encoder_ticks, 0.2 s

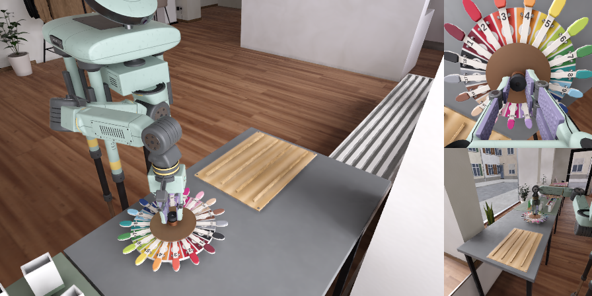R joints 78 112 -82 95 -67 95 65, 675 -227 85, 0 0 -100, -71 -70 0, 26. Torso joints 551. Base. Camera 1204 -535 690, -61 57 -55, 68 73 -1
2938,3326,1113,3132,1287,3132,2791,26,551,0,0,2048

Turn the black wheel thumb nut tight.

2935,3328,1110,3128,1288,3130,3141,18,550,0,0,2048
